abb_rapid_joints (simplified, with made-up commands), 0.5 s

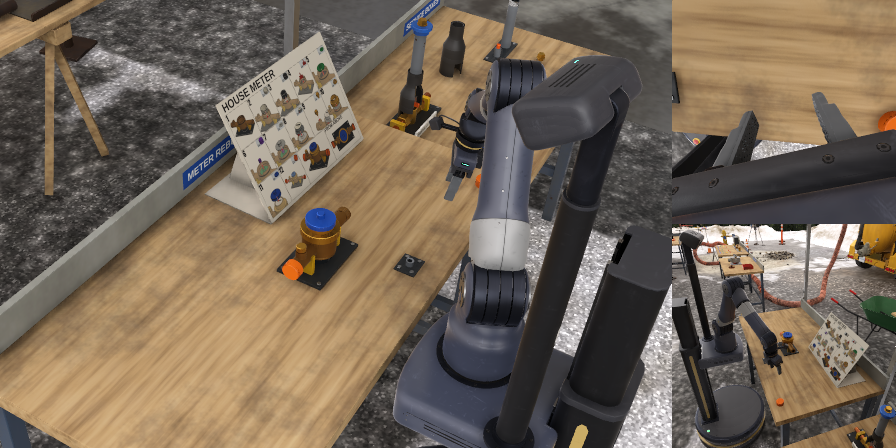R joints 63 37 86 13 57 -92, 304 -397 91, 17 7 -98, 36 -93 0, 60. Torso joints 506. Base. Camera -198 1167 1314, 34 -68 -64, -87 -49 6
MoveAbsJ [63.4,37.0,86.1,12.6,56.5,-91.6], v10, fine, tool0;
g_MoveTo 60.4;
Set_torso [505.7];
Set_base [0.0,0.0,0.0];

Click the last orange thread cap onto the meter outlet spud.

MoveAbsJ [76.4,48.9,69.3,30.1,61.6,-97.9], v300, fine, tool0;
Set_base [0.0,-0.1,0.0];
